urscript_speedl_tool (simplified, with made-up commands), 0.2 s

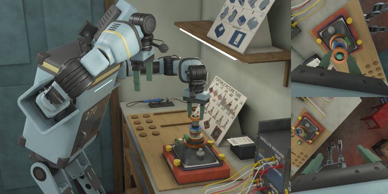R -14 400 1251, 0 100 0, -34 0 -94, 110. L 217 662 1553, 0 100 1, -84 -1 54, 48. Base. Camera 926, -1 34 94, 100 2 0

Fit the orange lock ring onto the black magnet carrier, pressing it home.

right: speedl(in_tool([0.000, 0.000, 0.000, 0.00, 0.00, 0.00]), a=5)
right: rq_move(0)
left: speedl(in_tool([0.000, -0.007, 0.011, 0.03, 0.03, 0.00]), a=5)
left: rq_move(168)
set_base([0.000, 0.000, 0.00])
